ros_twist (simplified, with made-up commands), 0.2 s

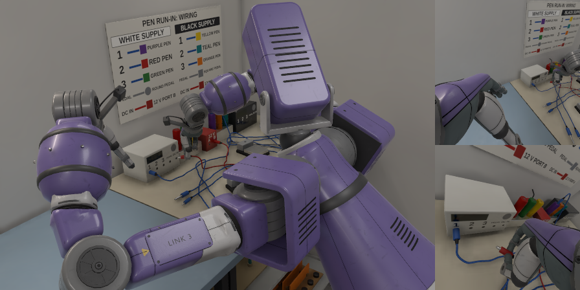R 601 -153 874, -3 12 -99, 72 -69 -11, 0, tips 18 39 105, 19 59 107, 6 45 64, -10 43 57. L 451 232 1077, -8 -49 -87, -99 17 0, 96, tips 15 12 123, 21 -106 124, 4 -106 125, -13 -107 122. Base. Camera -259 741 1456, 58 -71 -40, -79 -62 -5

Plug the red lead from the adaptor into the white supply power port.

right_twist: {linear: {x: 0.000, y: -0.061, z: -0.029}, angular: {x: 0.10, y: 0.08, z: -0.84}}
right_gripper: {position: 0.000}
right_thumb: {thumb_x: 0.000, thumb_y: 0.000, thumb_z: 0.000}
right_index: {index_x: 0.000, index_y: 0.000, index_z: 0.000}
right_middle: {middle_x: 0.000, middle_y: 0.000, middle_z: 0.000}
right_ring: {ring_x: 0.000, ring_y: 0.000, ring_z: 0.000}
left_twist: {linear: {x: 0.000, y: 0.000, z: 0.000}, angular: {x: 0.00, y: 0.00, z: 0.00}}
left_gripper: {position: 0.096}
left_thumb: {thumb_x: 0.000, thumb_y: 0.000, thumb_z: 0.000}
left_index: {index_x: 0.000, index_y: 0.000, index_z: 0.000}
left_middle: {middle_x: 0.000, middle_y: 0.000, middle_z: 0.000}
left_ring: {ring_x: 0.000, ring_y: 0.000, ring_z: 0.000}
cmd_vel: {linear: {x: 0.000, y: 0.000}, angular: {z: 0.00}}
